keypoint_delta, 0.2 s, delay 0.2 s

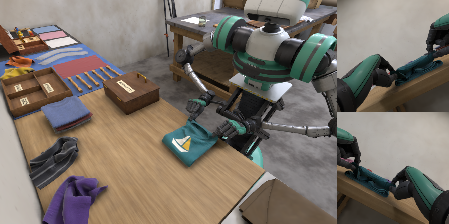R 116 604 688, -46 48 -74, -33 -87 -36, 0, tips 14 44 121, 16 58 125, 7 45 63, -10 43 56, -22 42 51. L 207 604 576, -81 47 -35, 38 88 28, 0, tips 17 -43 122, 16 -57 125, 7 -45 63, -10 -43 56, -22 -42 51. Base. Camera 641, 0 63 78, 100 0 0

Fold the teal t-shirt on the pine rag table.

R502503502499499498499498499t507535477i509460475m500500500r500500500l500499501 L502503501499499501499498501t504464477i509541473m500500501r500500500l500500500 B500500500
